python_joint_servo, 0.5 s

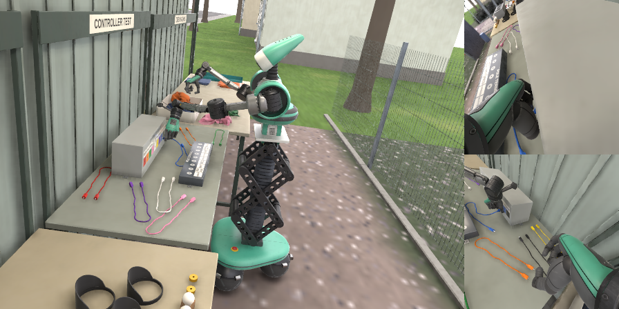R joints 36 57 -2 82 87 -91 -21, 487 -408 1072, -14 26 -96, 87 49 0, 14, tips 18 26 107, 17 67 107, 6 43 74, -10 40 66, -22 40 59. L joints 73 -7 -85 41 45 -99 147, 576 23 880, 21 -10 -97, 8 -99 12, 2, tips 18 -35 106, 18 -58 108, 6 -46 62, -10 -44 56, -22 -42 51. Torso joints 318. Base. Camera 244 2080 1646, -3 -93 -36, -99 -2 13
right.servo_j([0.625, 1.002, -0.039, 1.435, 1.525, -1.595, -0.374])
right.gripper.move(0.014)
right.move_thumb(0.018, 0.026, 0.107)
right.move_index(0.017, 0.067, 0.107)
right.move_middle(0.006, 0.043, 0.074)
right.move_ring(-0.010, 0.040, 0.066)
right.move_little(-0.022, 0.040, 0.059)
left.servo_j([1.279, -0.119, -1.478, 0.707, 0.791, -1.726, 2.571])
left.gripper.move(0.002)
left.move_thumb(0.018, -0.035, 0.106)
left.move_index(0.018, -0.058, 0.108)
left.move_middle(0.006, -0.046, 0.062)
left.move_ring(-0.010, -0.044, 0.056)
left.move_little(-0.022, -0.042, 0.051)
torso.move(0.318)
base.move(0.000, 0.000, 0.000)

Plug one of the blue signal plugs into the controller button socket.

right.servo_j([0.636, 0.998, -0.048, 1.424, 1.521, -1.596, -0.378])
right.move_index(0.017, 0.067, 0.108)
right.move_middle(0.006, 0.044, 0.075)
right.move_ring(-0.010, 0.040, 0.067)
right.move_little(-0.021, 0.040, 0.059)
left.servo_j([1.281, -0.128, -1.478, 0.689, 0.788, -1.716, 2.559])
left.gripper.move(0.000)
left.move_thumb(0.022, -0.058, 0.091)
left.move_index(0.024, -0.034, 0.089)
left.move_ring(-0.010, -0.044, 0.055)
